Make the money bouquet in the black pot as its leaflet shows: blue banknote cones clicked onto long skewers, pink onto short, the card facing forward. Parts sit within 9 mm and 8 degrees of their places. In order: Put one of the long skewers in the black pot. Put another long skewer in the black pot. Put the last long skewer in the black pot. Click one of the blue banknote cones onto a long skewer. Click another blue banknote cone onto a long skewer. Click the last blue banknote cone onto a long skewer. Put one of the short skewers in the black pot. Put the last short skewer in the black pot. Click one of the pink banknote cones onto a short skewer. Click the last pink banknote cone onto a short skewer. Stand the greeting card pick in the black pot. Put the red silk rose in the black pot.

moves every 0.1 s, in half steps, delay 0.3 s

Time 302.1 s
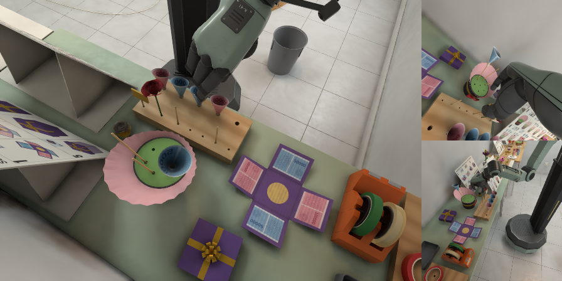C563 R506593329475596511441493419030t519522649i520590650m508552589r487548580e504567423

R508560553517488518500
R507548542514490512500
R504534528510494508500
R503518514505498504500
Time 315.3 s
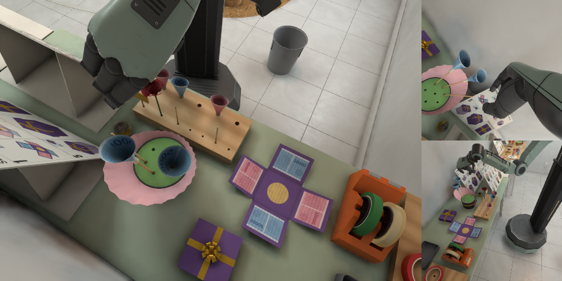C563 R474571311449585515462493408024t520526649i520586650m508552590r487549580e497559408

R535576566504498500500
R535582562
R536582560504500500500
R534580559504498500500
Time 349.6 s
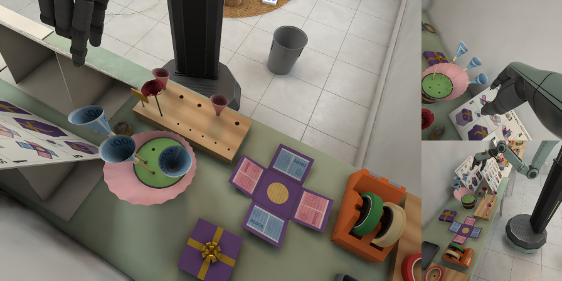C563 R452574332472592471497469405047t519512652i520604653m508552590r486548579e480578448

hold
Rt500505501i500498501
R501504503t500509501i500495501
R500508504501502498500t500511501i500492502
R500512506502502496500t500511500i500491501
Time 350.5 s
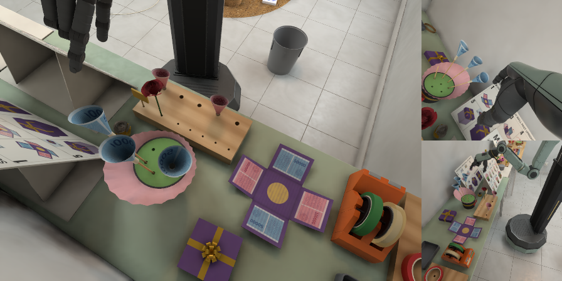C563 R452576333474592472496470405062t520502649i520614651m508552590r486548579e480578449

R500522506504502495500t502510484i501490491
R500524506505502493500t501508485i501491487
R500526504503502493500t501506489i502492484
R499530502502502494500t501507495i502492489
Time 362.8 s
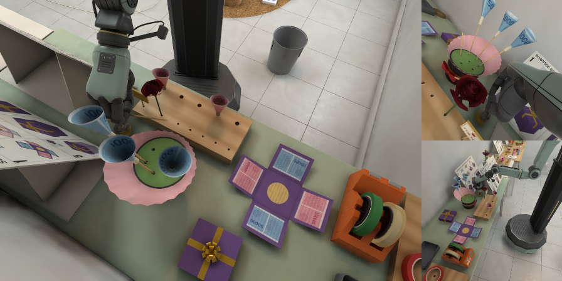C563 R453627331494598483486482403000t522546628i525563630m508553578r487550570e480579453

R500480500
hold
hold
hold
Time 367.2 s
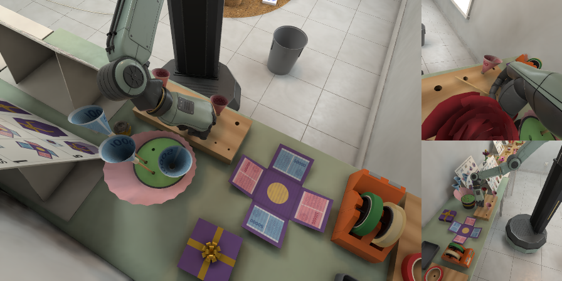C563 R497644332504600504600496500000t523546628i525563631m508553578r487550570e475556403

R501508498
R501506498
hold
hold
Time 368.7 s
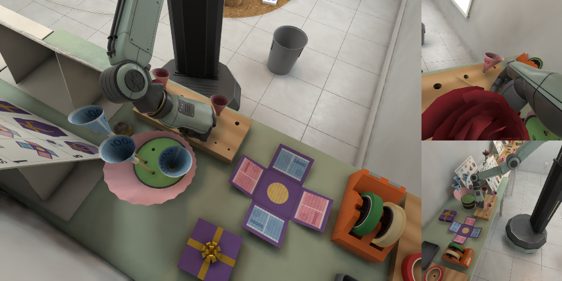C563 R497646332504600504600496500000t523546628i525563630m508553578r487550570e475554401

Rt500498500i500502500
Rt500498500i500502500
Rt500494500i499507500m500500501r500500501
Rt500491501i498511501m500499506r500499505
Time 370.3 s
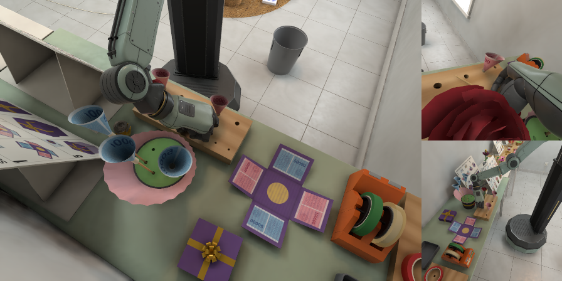C563 R497646332503600504600497501003t523539627i525570629m508552585r487548575e475554401

R500490500m500500503
R500484500m500500502
R500480500
R499472502
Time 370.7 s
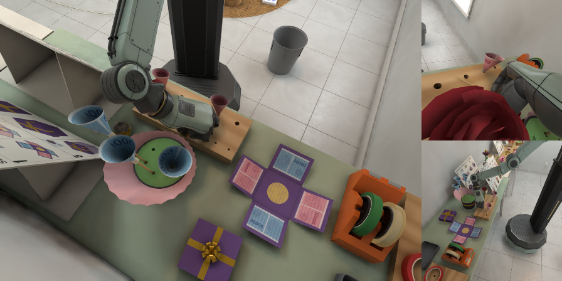C563 R497646332504600504600496501003t522540628i524572630m508552587r487548578e475554401

R500462500
R500458500
R500460500
R500470500
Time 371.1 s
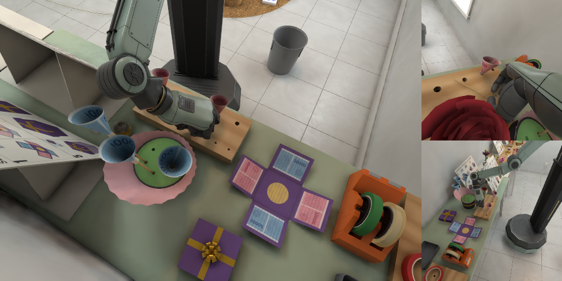C563 R497641332503600504600496501003t522540629i524573630m508552589r487548580e476557404

hold
R500498500
hold
hold
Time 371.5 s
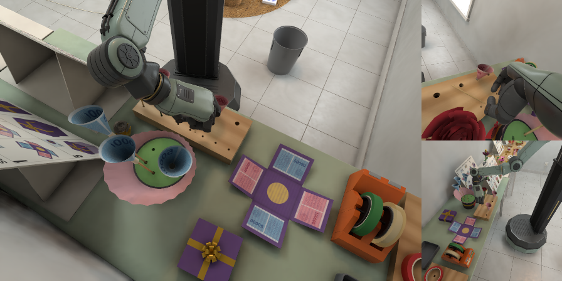C563 R497633332503600504600497501003t522540629i524573630m508552589r487548580e476559408

R501500503505506504500
R501500503508512508500
R503502503513516512500
R502502505516520513500
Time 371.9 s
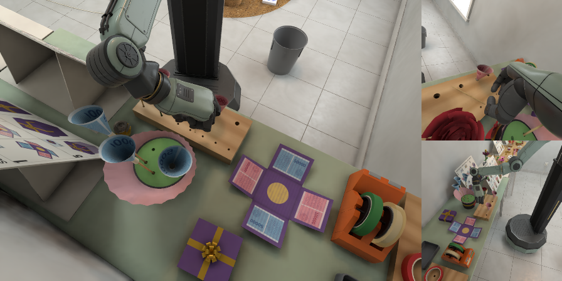C563 R497632332504600504600496501003t522540629i524573630m508552589r487548580e476559407

R502502505517524516500
R501502507517524518500
R501502507517526518500
R502502510517528516500
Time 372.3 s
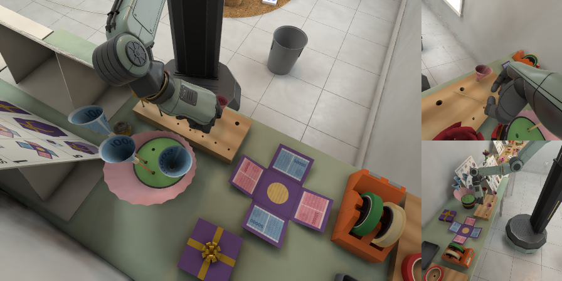C563 R497633333497599513599505489003t522540629i524573630m508552589r487548580e478559408

R502502510517528518500
R503502508515526517500
R502502510515526517500
R504504512514528519500
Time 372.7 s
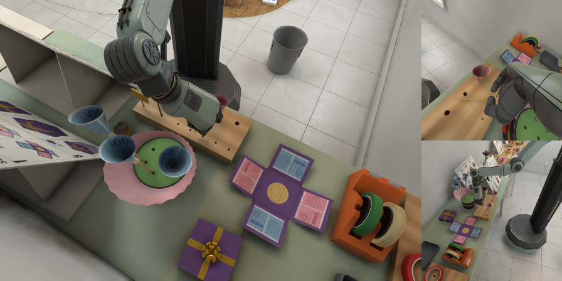C563 R497633336488595528594520471003t522540629i524573630m508552589r487548580e480560408

R504504512512530518500
R504502512510530517500
R504502512510528517500
R504502512509528519500
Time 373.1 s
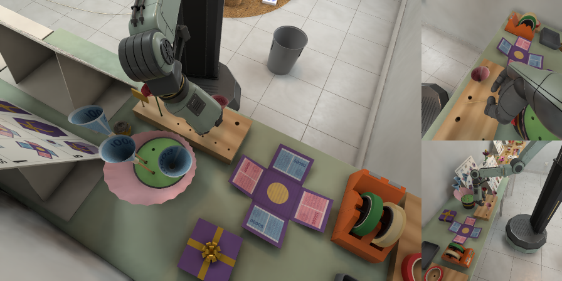C563 R497634338483589542582537456003t522540629i524573630m508552589r487548580e483561409

R504502512509530519500
R505504515508530518500
R505504515506530518500
R504502517506530518500
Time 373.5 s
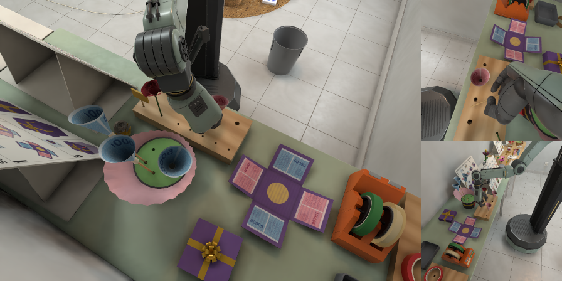C563 R498634342482583553564551442003t522540629i524573630m508552589r487548580e485562411

R503500514505530519500
R502502516503530519500
R504502517501530518500
R504502517501530518500
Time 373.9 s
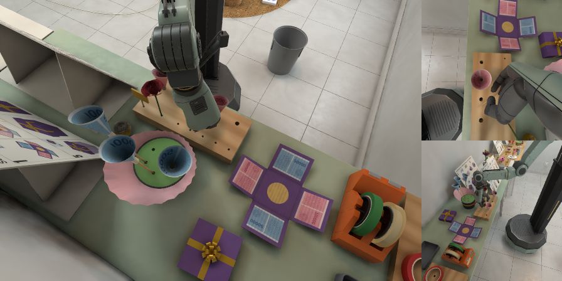C563 R499634345485578561541561432003t522540629i524573630m508552589r487548580e487564414

R501502518501530518500
R501502518499532517500
R501502518498532516500
R501502518496530516500
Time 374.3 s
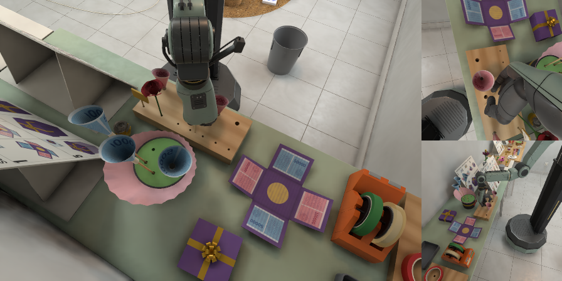C563 R500634349489575565515566427003t522540629i524573630m508552589r487548580e489567418

R501500518493530517500
R502500520493530517500
R502500520493530517500
R501502520493530517500
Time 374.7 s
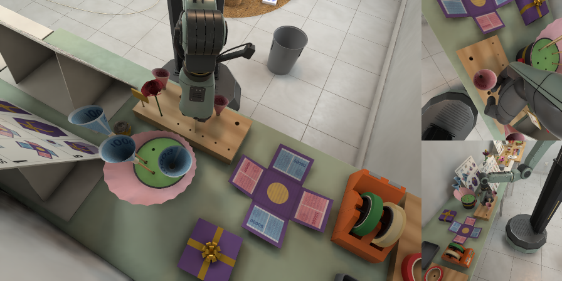C563 R500635353496575566488565425003t522540629i524573630m508552589r487548580e491569424

R501502518491530516500
R501500518489530517500
R501500518489530517500
R499500517489530517500
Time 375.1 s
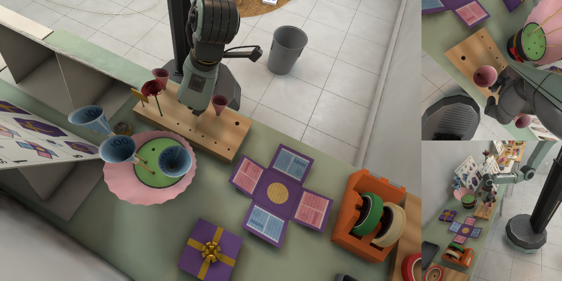C563 R501635357502579561463557427003t522540629i524573630m508552589r487548580e492572430

R498500514487528516500
R497502512486528514500
R496500509486528514500
R496500509486528514500
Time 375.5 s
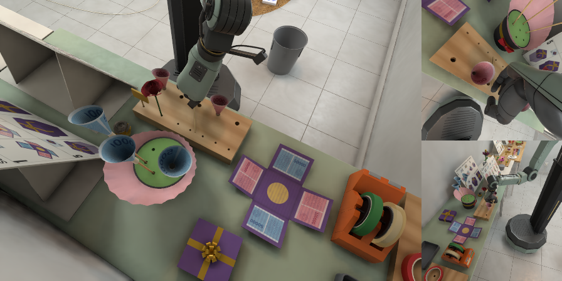C563 R501635361505585552439544434003t522540629i524573630m508552589r487548580e493575437

R494500504483528515500
R493500501483528515500
R491500501481528514500
R492502499481528514500
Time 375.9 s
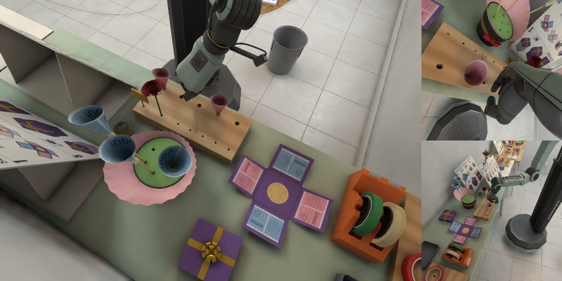C563 R500636362506591541422530445003t522540629i524573630m508552589r487548580e493576441

R491502496481526514500
R490500494479526513500
R488500493480526511500
R487500490480526511500
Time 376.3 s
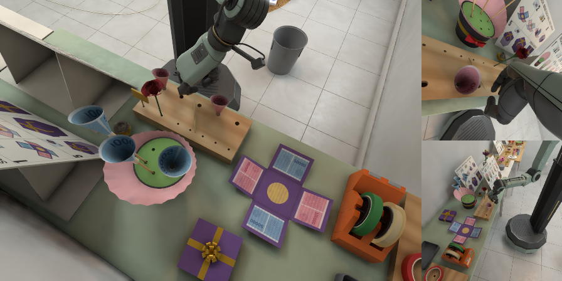C563 R498636362503596526409514461003t522540629i524573630m508552589r487548580e494577444

R487500488480522511500
R489502489483520510500
R491502490485516509500
R492500492489510506500
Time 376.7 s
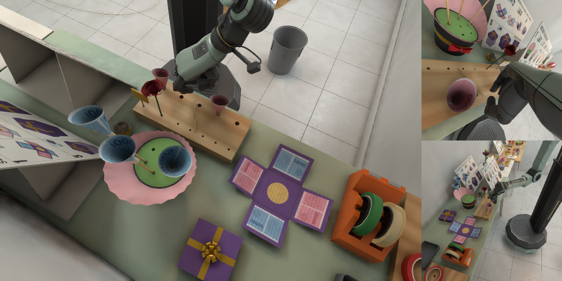C563 R495636359498599511402500479003t522540629i524573630m508552589r487548580e495577444

R497500497495506502500
hold
R500500500
hold
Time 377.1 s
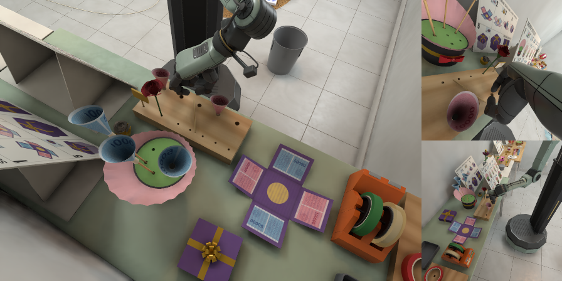C563 R493636357492600500401492491003t522540629i524573630m508552589r487548580e495576443

R500502500
R504516500
R507530499
R507532499
R504526500
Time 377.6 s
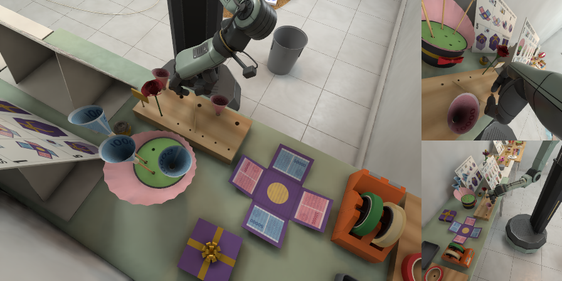C563 R493637357492600499401492493003t522540629i524573630m508552589r487548580e496576443

R502520501
R500516500
R498508499
hold
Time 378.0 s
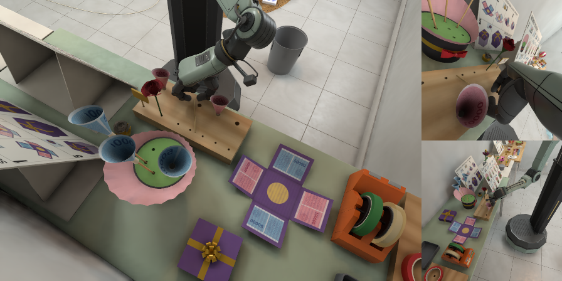C563 R494643356492600500401492493003t522540629i524573630m508552589r487548580e496576442

R500500500
hold
hold
R500502500
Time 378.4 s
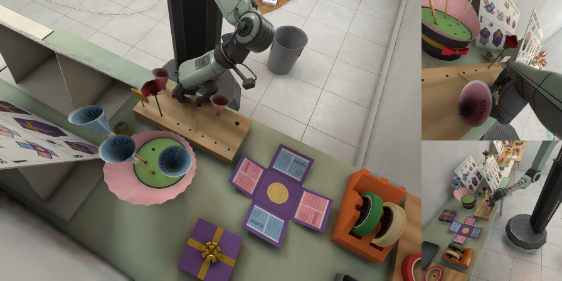C563 R494645356492600499401492493003t522540629i524573630m508552589r487548580e496576442

R500504500
R500506500
R500506500
R498508499t501499500
R498506499
hold
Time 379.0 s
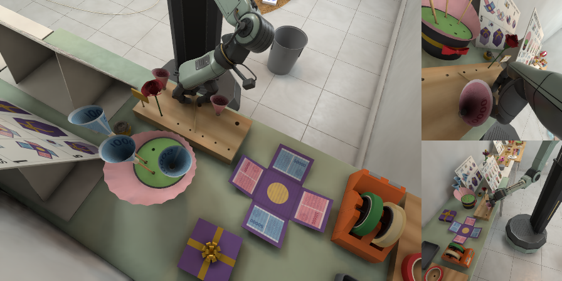C563 R494646356492600499401492493003t521540629i524573630m508552589r487548580e497576441

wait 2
Rt501502501i500497500
Rt501504501i501496500
Ri501495500
Rt500503501i500496500
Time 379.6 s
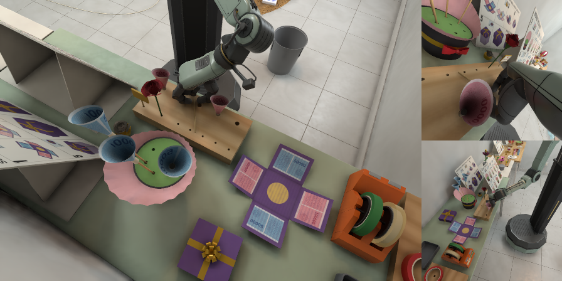C563 R494646356492600499401492493003t521540628i524573630m508552589r487548580e497576441

Rt500502501i500496501
R499506502t500502501i500496501
Rt500503501i500496501
Rt500503500i500497500
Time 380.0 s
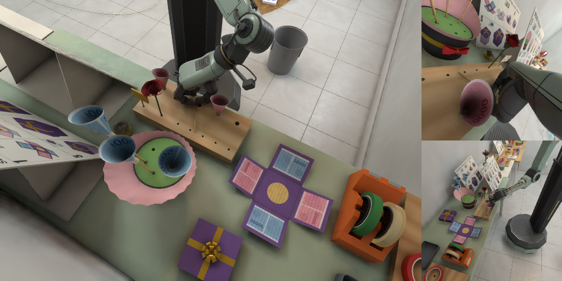C563 R494646356492600499401492493000t522544628i525567630m508552589r487548580e497576441

Rt500499500i500499500
Rt500501499i500498499m500500499r500500499
Rt501502498i501497498m500500496r500500496
Rt501503499
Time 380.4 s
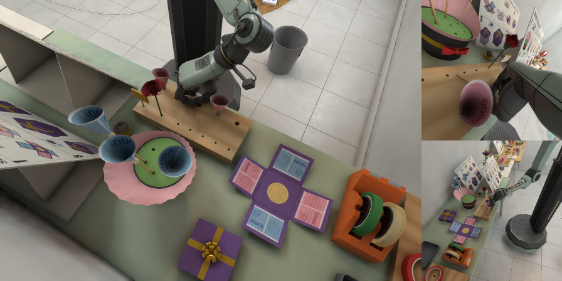C563 R494646356492600499401492493000t522546629i525564631m508552589r487548580e497576441

Rm500500496r500500496
R500504500i500497499m500500496r500500497
Rm500500496r500500497
R500506500m500500496r500501497
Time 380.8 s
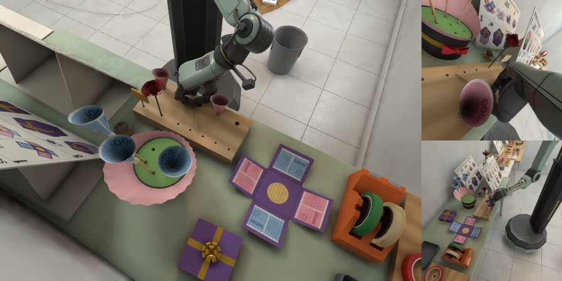C563 R494646356492600499401492493000t522546628i526564630m508552586r487548576e497576441

hold
Rm500501497r500501497
hold
hold
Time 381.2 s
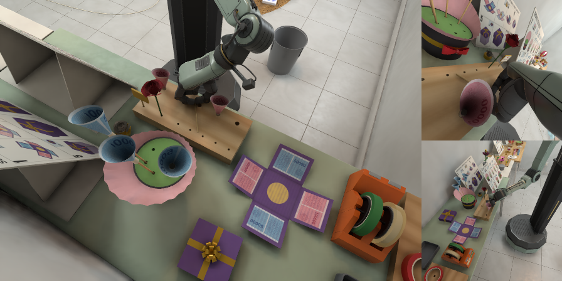C563 R494646356492600499401492493000t522546628i525564630m508552581r487549572e497576441

R500496500r500501499
R499490502
R500486500
R500482500
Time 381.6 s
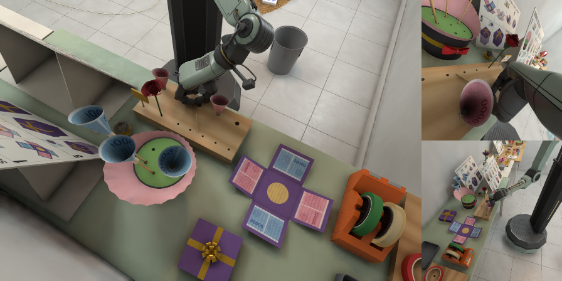C563 R494646356492600499401492493000t522546628i525564630m508553578r487550570e497576441

R500480500
R499484502t500502499
R500490500
hold
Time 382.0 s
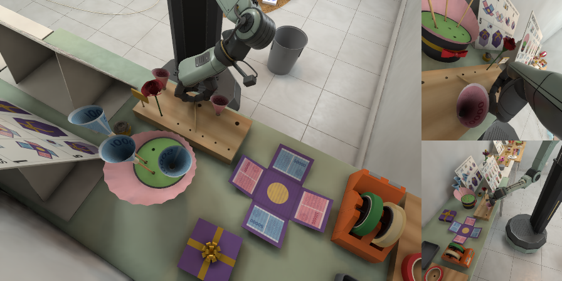C563 R494642356492600499401492493000t522547628i525563630m508553578r487551569e496576442

hold
hold
R500486500
R500470500
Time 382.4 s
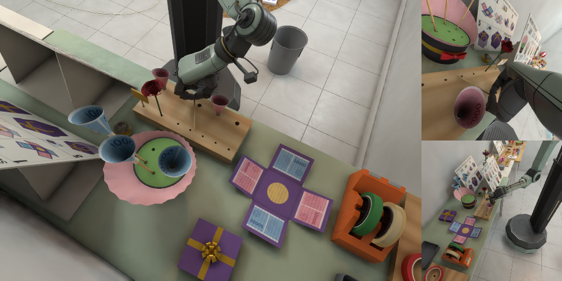C563 R494641356492600499401492493000t522547628i525563630m508553578r487551569e496576442

R499464502
R498468504501498503500
R501476509500494504500
R502486516500490506500
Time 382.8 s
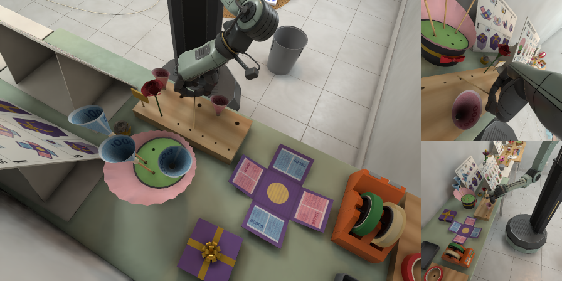C563 R494636356492600499401492493000t522547628i525563630m508553578r487551569e496576443

R501502524500486511500
R501514529500482515500
R499514530500478522500
R496506526501474524500
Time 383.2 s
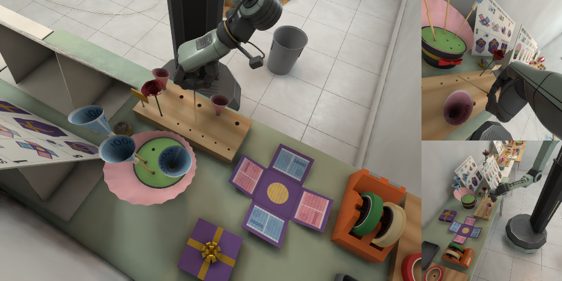C563 R494632359488599498402488487000t522547628i525563630m508553578r487551569e495577446

R491494518503474525500
R484482507503474525500
R479468498505474526500
R478458491505474526500
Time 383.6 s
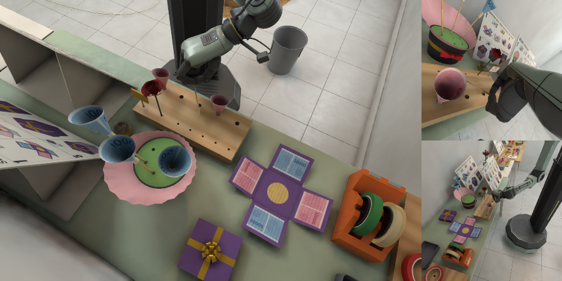C563 R493634365472596496409472470000t522547628i525563630m508553578r487551569e493579454

R475448483506476526500
R471440477506476526500
R468432472506476528500
R466426467507478529500
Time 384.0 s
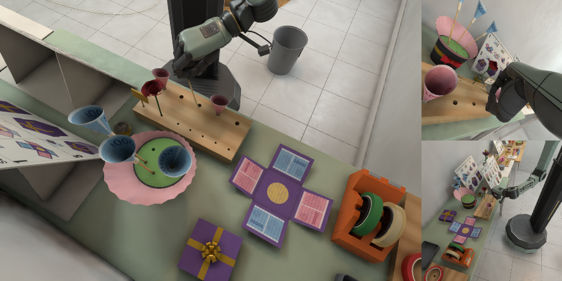C563 R488625364455589492424457451000t522547628i525563630m508553578r487551569e490580460

R464422461507478529500
R464422457507478529500
R466428458507478529500
R468436457507478529500
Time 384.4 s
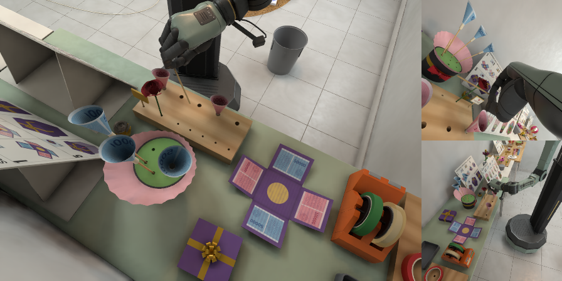C563 R480609357439579488444447436000t522547628i525563630m508553578r487551569e489580462

R470448457509478530500
R474458457509478530500
R476470458509480530500
R479480457509480530500
